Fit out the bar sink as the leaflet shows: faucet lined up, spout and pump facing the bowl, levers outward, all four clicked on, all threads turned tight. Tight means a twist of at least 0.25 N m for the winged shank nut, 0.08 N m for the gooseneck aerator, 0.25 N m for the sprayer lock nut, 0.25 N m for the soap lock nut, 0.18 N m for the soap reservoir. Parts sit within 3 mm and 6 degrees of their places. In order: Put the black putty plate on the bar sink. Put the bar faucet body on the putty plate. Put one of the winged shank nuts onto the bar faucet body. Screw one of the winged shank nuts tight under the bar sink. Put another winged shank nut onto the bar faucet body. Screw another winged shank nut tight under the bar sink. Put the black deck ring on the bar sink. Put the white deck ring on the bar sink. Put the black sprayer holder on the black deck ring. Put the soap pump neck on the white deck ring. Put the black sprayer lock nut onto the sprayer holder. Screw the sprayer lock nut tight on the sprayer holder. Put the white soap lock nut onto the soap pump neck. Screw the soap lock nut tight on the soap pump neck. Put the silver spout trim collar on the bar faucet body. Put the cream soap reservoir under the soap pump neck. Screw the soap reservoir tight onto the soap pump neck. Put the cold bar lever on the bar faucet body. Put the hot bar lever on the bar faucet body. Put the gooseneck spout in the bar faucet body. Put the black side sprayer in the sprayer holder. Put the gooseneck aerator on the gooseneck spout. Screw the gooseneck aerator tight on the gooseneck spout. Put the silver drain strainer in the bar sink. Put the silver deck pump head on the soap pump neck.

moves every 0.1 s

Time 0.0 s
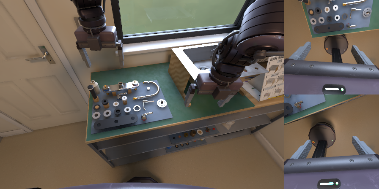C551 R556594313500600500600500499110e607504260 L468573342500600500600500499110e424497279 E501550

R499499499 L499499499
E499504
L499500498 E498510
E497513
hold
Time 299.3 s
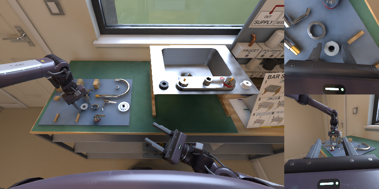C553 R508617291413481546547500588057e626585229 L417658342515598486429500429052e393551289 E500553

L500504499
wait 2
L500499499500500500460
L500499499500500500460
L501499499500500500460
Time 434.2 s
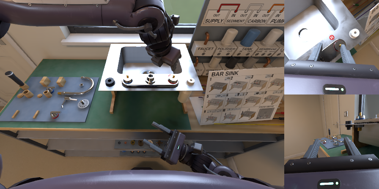C553 R507617291413480546547500588066e621590218 L525587350534586539576499435049e434517300 E500553

L445499505499485501500e467499492
L445499504499484501500e468500491
L445500504499484501500e469501489
L445500504499485501500e470502488
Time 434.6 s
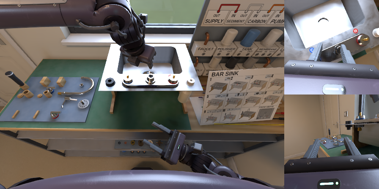C553 R507617291413480546547500588066e621590217 L501587353523587544589499455049e419516295 E500553

L445499504499485501500e471502487
L445499504499484501500e473502486
L446500503499485501500e474504485
L446500503499485500500e475505485
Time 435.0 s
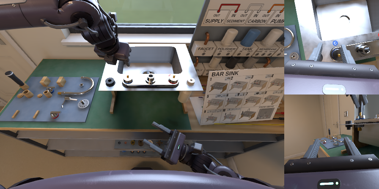C553 R507617291413480546547500588066e621590217 L480586354513588547597500474049e406518288 E500553

L446502504499484500500e477506486
L447506503499485501500e479508487
L449511503499485501500e481510488
L450515503499484500500e482512489
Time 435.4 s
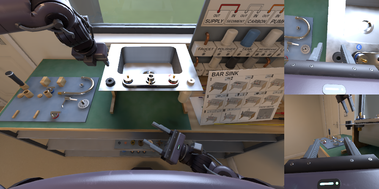C553 R507617291413480546547500588066e621590218 L454590357500588547600499501049e396521282 E500553

L451519503499484500500e483513490
L451523502499485501500e485514491
L452524502499485500500e487514492
L452524502499484500500e488513492
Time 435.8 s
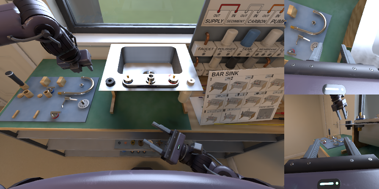C553 R508617291413480546547500588066e621590217 L435599358491589544598499522049e389528277 E500553

L452524502500484500500
L453524502500485500500
L453523502499485500500
L453523502499485500500
